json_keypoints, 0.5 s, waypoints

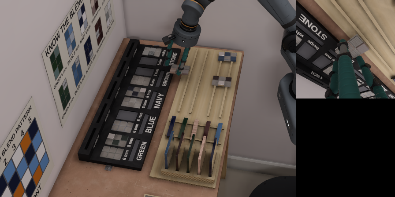R 499 -287 72, 23 -6 -97, -93 27 -24, 57. Base. Camera 562 1156 1309, 3 -71 -70, -100 2 -6
{"arm": {"points": [470.7, -279.8, 188.4, 534.4, -297.8, 81.2, 462.9, -277.0, 62.7]}, "base": [0.0, 0.0, 0.000]}

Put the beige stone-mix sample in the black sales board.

{"arm": {"points": [555.2, -354.7, 186.7, 618.4, -373.6, 79.9, 549.9, -353.8, 61.2]}, "base": [0.0, 0.1, 0.000]}
